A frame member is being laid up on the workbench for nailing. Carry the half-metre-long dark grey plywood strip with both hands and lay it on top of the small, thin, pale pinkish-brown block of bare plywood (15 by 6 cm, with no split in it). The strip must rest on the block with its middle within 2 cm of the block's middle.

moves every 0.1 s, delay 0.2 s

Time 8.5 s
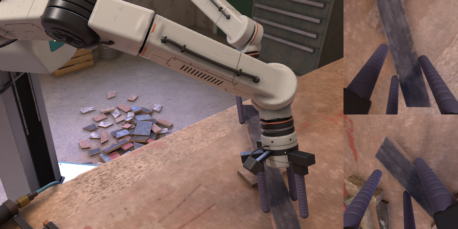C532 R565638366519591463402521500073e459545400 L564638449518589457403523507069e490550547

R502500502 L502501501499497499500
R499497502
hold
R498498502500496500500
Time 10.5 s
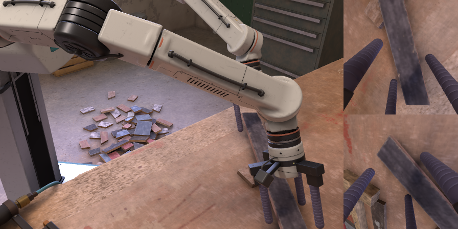C532 R567639367522591464402521494099e460547400 L565639449520588457403524503093e490550547

R476452512e480463493 L479453517e497462525
R470457515 L474457521
R471468514 L475468520
R477479512 L479478516
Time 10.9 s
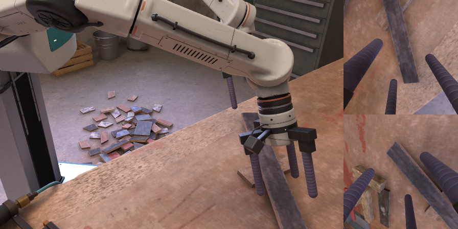C532 R558620371523590464403522493099e449530395 L557620455521588457403524503093e488531558

R487490507 L488490510
L496497504
R499499501
L499499501
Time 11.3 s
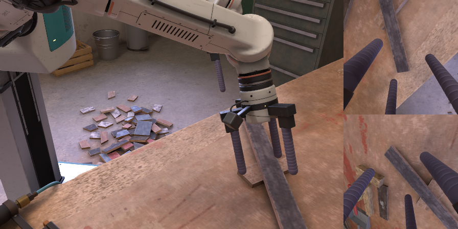C532 R551615374522591464403521494099e444525393 L551614460520588458403524503093e485523563

hold
hold
hold
R498498502 L499498502
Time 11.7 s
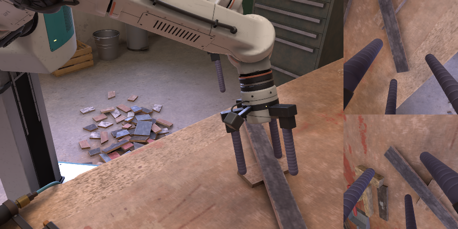C532 R551615374522591464402521494099e444525393 L551614459520588458403523503093e485523563

hold
R498498501
hold
hold
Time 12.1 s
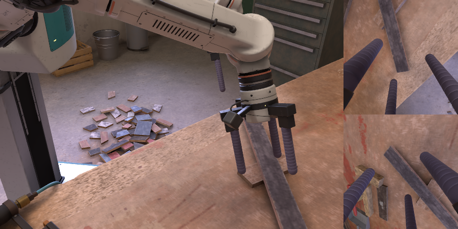C532 R551615374522591464402521494099e443525393 L551614460520588458403523503093e485523563

hold
hold
hold
hold
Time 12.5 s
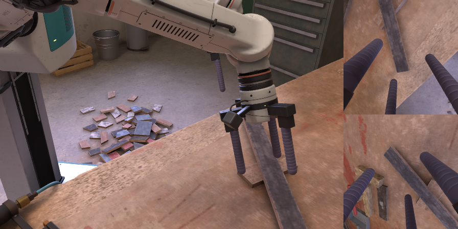C532 R551615374522591464402521494099e443525393 L551614460520588458403523503093e485523563

hold
hold
hold
hold
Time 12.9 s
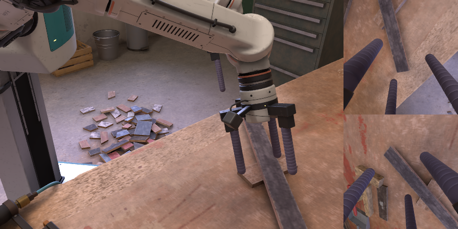C532 R551615374522591464402521494099e443525393 L551614460520588458403523503093e485523563

done
